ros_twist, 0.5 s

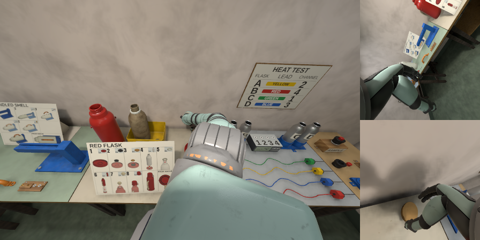R 152 -738 34, 0 1 -100, -59 -81 -1, 58, tips 13 4 104, 17 75 105, 3 75 105. L 550 501 403, 35 26 -90, -60 80 0, 64, tips 13 -1 104, 18 -78 105, 3 -78 105. Base. Head -68 42. Camera 39 -77 750, 26 -68 -68, -92 -38 3

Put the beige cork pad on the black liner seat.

right_twist: {linear: {x: 0.001, y: -0.001, z: -0.036}, angular: {x: 0.00, y: 0.00, z: 0.00}}
right_gripper: {position: 0.058}
right_thumb: {thumb_x: 0.000, thumb_y: 0.000, thumb_z: 0.000}
right_index: {index_x: 0.000, index_y: 0.000, index_z: 0.000}
right_middle: {middle_x: 0.000, middle_y: 0.000, middle_z: 0.000}
left_twist: {linear: {x: 0.000, y: 0.000, z: 0.000}, angular: {x: 0.00, y: 0.00, z: 0.00}}
left_gripper: {position: 0.064}
left_thumb: {thumb_x: 0.000, thumb_y: 0.000, thumb_z: 0.000}
left_index: {index_x: 0.000, index_y: 0.000, index_z: 0.000}
left_middle: {middle_x: 0.000, middle_y: 0.000, middle_z: 0.000}
cmd_vel: {linear: {x: 0.000, y: 0.000}, angular: {z: 0.000}}
head: {pan: 0.00, tilt: 0.00}
